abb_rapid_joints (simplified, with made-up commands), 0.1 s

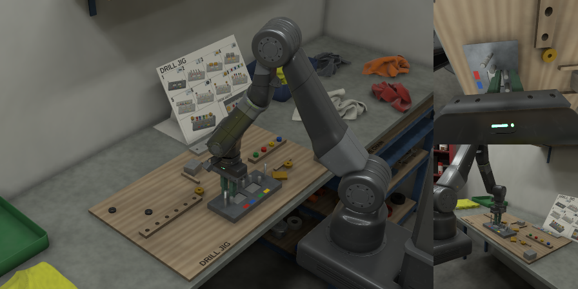R joints -18 44 104 0 32 -72, 471 67 52, 0 0 -100, 100 1 0, 20. Torso joints 481. Base. Camera -458 1136 1163, 56 -62 -55, -74 -68 0
MoveAbsJ [-18.4,43.6,104.2,-0.4,32.2,-72.0], v10, fine, tool0;
g_MoveTo 20.4;
Set_torso [481.0];
Set_base [0.0,0.0,0.0];

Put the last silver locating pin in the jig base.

MoveAbsJ [-18.4,43.5,104.1,-0.3,32.5,-72.2], v10, fine, tool0;
Set_base [0.0,0.1,0.0];
